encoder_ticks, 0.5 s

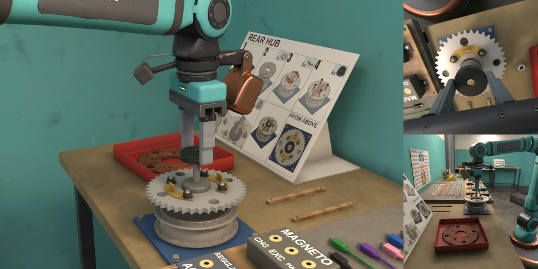R joints -20 -9 108 0 81 20, 531 171 151, 0 0 -100, 0 100 0, 56. Base. Camera 180 -513 438, 44 84 -32, 89 -46 0
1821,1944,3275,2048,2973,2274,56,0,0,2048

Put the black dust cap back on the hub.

1821,1945,3300,2048,2947,2274,46,0,0,2048
